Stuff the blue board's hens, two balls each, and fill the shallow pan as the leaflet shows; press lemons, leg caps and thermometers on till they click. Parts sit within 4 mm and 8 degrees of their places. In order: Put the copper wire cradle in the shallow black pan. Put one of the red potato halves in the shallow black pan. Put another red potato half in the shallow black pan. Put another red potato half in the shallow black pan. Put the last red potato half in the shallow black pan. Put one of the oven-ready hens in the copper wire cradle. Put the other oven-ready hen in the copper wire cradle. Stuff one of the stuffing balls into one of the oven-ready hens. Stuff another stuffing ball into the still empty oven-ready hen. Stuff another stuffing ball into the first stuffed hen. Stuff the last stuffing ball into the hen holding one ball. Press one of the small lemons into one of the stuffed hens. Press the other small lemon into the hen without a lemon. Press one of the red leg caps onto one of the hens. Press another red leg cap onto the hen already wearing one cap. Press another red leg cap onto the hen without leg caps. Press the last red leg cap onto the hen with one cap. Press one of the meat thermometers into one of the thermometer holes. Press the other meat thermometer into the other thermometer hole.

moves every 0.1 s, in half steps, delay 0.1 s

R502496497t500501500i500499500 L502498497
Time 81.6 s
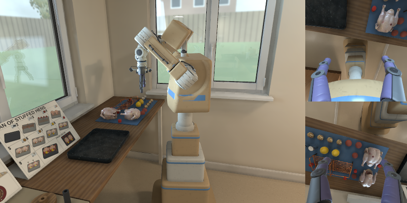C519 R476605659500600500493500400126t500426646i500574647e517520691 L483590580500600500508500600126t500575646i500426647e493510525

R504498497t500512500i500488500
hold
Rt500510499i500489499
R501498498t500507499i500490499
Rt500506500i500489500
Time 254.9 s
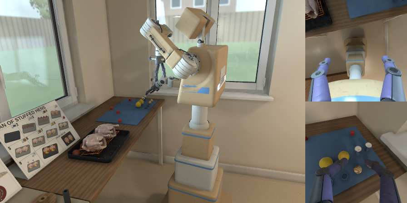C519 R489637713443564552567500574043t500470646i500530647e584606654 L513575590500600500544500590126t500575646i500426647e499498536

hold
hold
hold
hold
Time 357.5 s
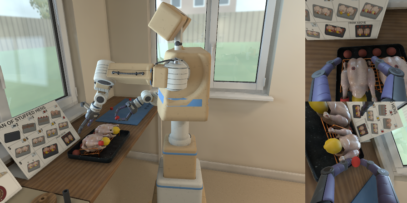C519 R442634553418555484444429542016t500483646i500515646e526605615 L400630516446583515526500597076t500547645i500454646e453542462

R521502393526452507500t500509497i500489496
R519502401522456505500t500510496i500487495
R517502425516466504500t500511496i500485494
R513500448512478502500t500512495i500483493
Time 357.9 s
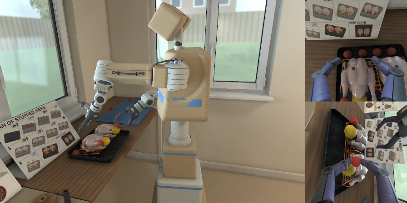C519 R445635532423555468439421511016t500483646i500515646e520607608 L400630516446583515526500597076t500547645i500454646e453542462

R508500473506488501500t500511496i500485494
R505498491t500506498i500491497
Rt500504499i500494498
hold
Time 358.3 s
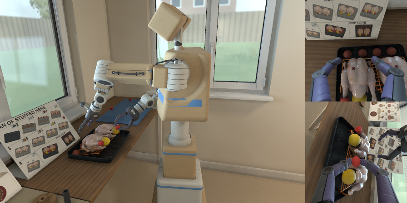C519 R446635529424555466439421505016t500483646i500516646e519607607 L400630516446583515526500597076t500547645i500454646e453542462

Rt500505498
hold
hold
R504498497
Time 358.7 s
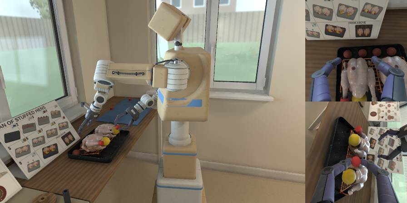C519 R446635529424555465439421505018t500482646i500516646e519607607 L400630516446583515526500597076t500547645i500454646e453542462

hold
Rt500506498i500492497
Ri500491497
hold
L506508497
L511526497
L515544497500502500500t500499500i500501500
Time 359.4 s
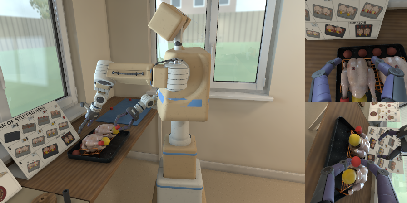C519 R446635529424555465439421505018t500482646i500516646e519607607 L401632516446583515526500597076t500547645i500454646e453544462

L520556497
L521554496t500497500i500504500
L516540495500500500500t500491500i500513499
L514524496t500495500i500506500
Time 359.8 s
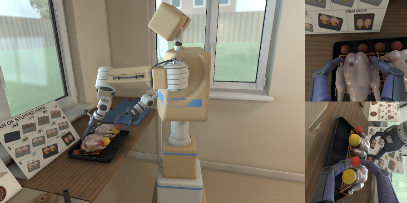C519 R446635529424556465439421505018t500482646i500516646e519607607 L404642516446583515527500596074t500546645i500455646e453550463

Lt500500501i500499500
Li500497501
Li500497500
Lt500488499i500517498
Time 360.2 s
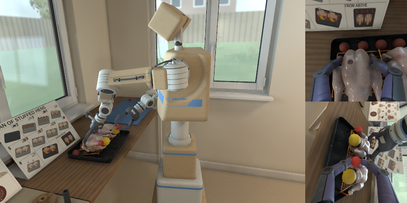C519 R446635529424555465439421505018t500482646i500516646e519607607 L405645516446583515526500596069t500544646i500458646e454552463

Lt500475495i500535491
Lt500465491i500549483
Li500547483
Lt500465490i500548482
hold
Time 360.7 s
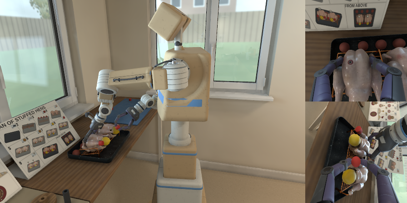C519 R446635529424555465439421505018t500482646i500516646e519607607 L405645515446583515527499596062t500540646i500462646e454552463

hold
R492506482
R480514466
R471520458t500507498e471502466
R468522459501498498500t500509497i500488496
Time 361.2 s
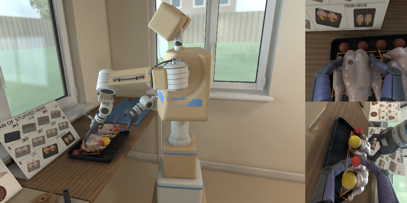C519 R443638524424555466439421506018t500482646i500516646e516608602 L405645515446583515527500596062t500540646i500462646e454552463

R470520476t500510496i500486495
R474514493t500511496i500484494
R484506500500500500500t500512495i500483493
R490502501t500510496i500486494
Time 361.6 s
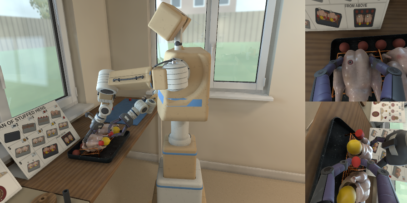C519 R436642520425556465439421505016t500483646i500516646e513608598 L405645515446583515526499596062t500540646i500462646e454552463

R496502500501500503500t500505498i500492497
R500504500502500505500i500494498
R500508500502500513500i500493497
R501510498504500518500t500507498i500489496
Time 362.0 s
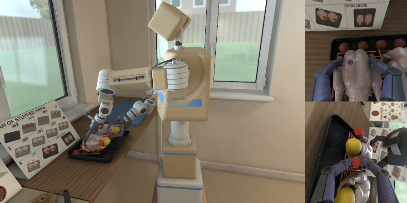C519 R435643520423554466441419504016t500483645i500516646e513608598 L405645515446583515526500596062t500540646i500462646e454552463

R501510498506500526500t500509497i500483494
R500510500508502534500t500512495i500480492
R499508502509502537500t500514494i500477490
R500506500510502535500t500516493i500475489
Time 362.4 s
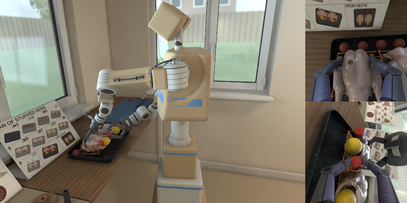C519 R434645520413538468460408501018t500483646i500518646e517611593 L405645515446583515526500597062t500540646i500462646e454552463

R500504500508500527500
R497502501504500518500
R496500500502500508500t500514494i500478491
R496498500t500509497i500486495
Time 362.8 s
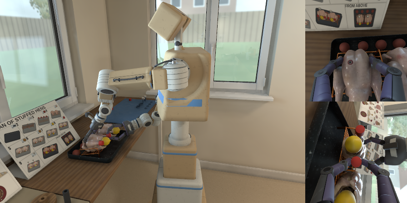C519 R433646521408523469477403497019t500482646i500518646e518612590 L405645515446583515526500597062t500540646i500462646e454552463

R495498502t500507498i500488496
R492500502t500509497i500485495 L506500497499502497500
R489500503t500511496i500483494e487496499 L508500498499504497500
R489500503500502500500t500513495i500480492e487496499 L511500497501504498500
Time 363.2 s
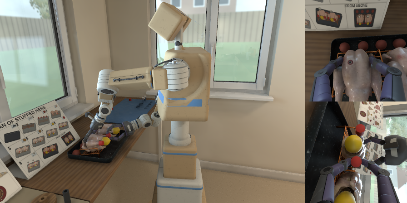C519 R432646521408523469477403496020t500482646i500518646e517611590 L405645515447583515526500596062t500540646i500462646e454552463

R488500505t500515495i500478491 L512500495501506498500
R486500504t500516494i500475489 L514498496
Rt500516493i500474489
hold
